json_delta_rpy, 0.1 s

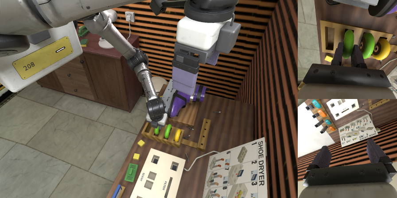R 620 36 667, 0 0 -100, 0 100 0, 94. L 398 245 88, -5 20 -98, 97 24 0, 24. Base. Camera 713 -239 878, -42 55 -72, 82 58 -3

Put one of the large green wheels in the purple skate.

{"left": {"position": {"x": -3.4, "y": 1.1, "z": 16.2}, "rotation": {"roll": 0.2, "pitch": -2.1, "yaw": 0.0}, "grip": 0.15}}
